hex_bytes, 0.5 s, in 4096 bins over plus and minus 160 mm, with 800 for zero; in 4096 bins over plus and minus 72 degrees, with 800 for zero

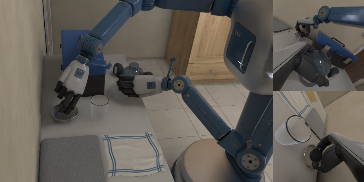R -222 805 1009, -44 90 1, 0 1 -100, 49, tips 22 31 177, 34 103 178, 9 98 178, -15 61 79, -31 59 72. L 54 784 1248, -48 38 79, 86 1 51, 104, tips 22 4 178, 30 -119 178, 6 -123 178, -18 -125 173, -39 -121 155. Camera 864, 6 57 82, 99 -11 0

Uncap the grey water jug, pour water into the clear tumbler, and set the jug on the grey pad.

80481D83F7FC7F57FEBF48008008008008008008008008008008008008008008008018018028008008005A37F07F97F88008008008008008008008008008087F2800
